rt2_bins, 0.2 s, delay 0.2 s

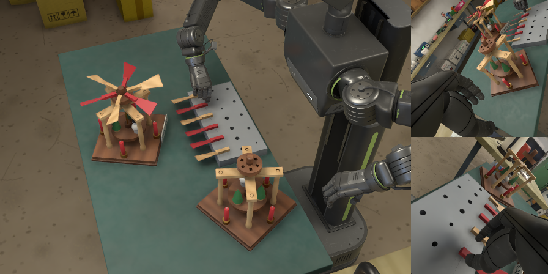R 365 -189 75, -1 1 -100, 0 100 1, 13, tips 13 21 105, 12 58 106, 6 36 63, -9 34 55, -18 33 50. L 236 422 263, 0 0 -100, -82 58 0, 36, tips 12 -15 104, 18 -63 105, 3 -64 105, -10 -64 102, -23 -66 92. Base. Camera 739 935 1233, -21 -62 -75, -94 33 -1

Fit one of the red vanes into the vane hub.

0 129 127 116 126 127 128 225 127 130 128 129 123 128 128 128 128 128 128 128 128 128 128 128 128 128 128 128 128 141 128 128 128 128 128 128 128 128 128 128 128 128 128 128 128 128 128 128
